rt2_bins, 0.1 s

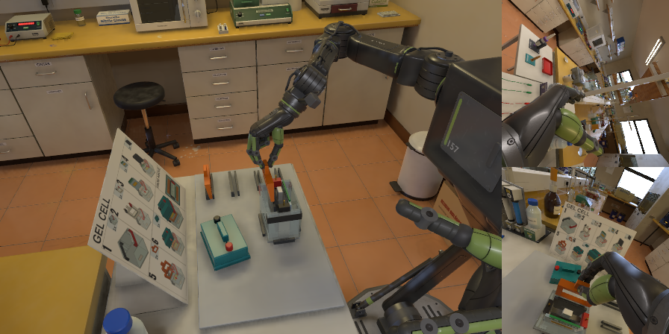R 485 -197 1039, 11 30 -95, 99 -9 8, 5, tips 15 37 124, 23 56 125, 7 56 124, -10 42 56, -22 42 51. L 467 320 1304, 91 -37 17, -40 -85 33, 96, tips 15 12 123, 21 -106 124, 4 -106 125, -13 -107 122, -28 -104 102. Base. Camera 639 488 1586, -13 -77 -62, -98 20 -4

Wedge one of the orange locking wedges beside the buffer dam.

0 129 129 126 127 127 128 255 128 128 128 128 128 128 128 128 128 128 128 128 128 128 128 128 128 128 128 128 128 0 128 128 128 128 128 128 128 128 128 128 128 128 128 128 128 128 128 128
